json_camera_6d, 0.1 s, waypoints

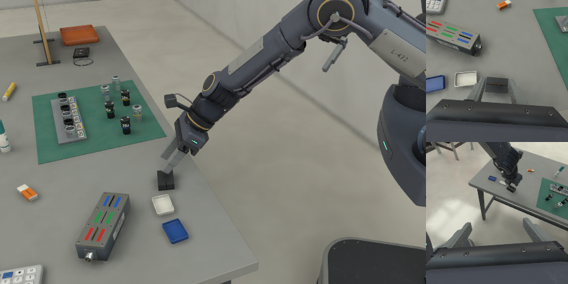R 237 -217 1030, -55 83 -5, -76 -48 44, 110. L -113 46 979, -59 72 36, -16 -54 83, 48. Camera 641, 0 -84 -55
{"right": {"position": [0.237, -0.217, 1.030], "rotation": [-0.341, -0.279, -0.898, -0.760, -0.481, 0.438], "gripper": 0.110}, "left": {"position": [-0.113, 0.046, 0.979], "rotation": [-0.790, -0.437, -0.431, -0.156, -0.537, 0.829], "gripper": 0.048}}

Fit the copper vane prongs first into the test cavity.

{"right": {"position": [0.237, -0.217, 1.031], "rotation": [-0.340, -0.279, -0.898, -0.760, -0.481, 0.437], "gripper": 0.110}, "left": {"position": [-0.120, 0.063, 0.991], "rotation": [-0.789, -0.438, -0.431, -0.155, -0.538, 0.829], "gripper": 0.044}}
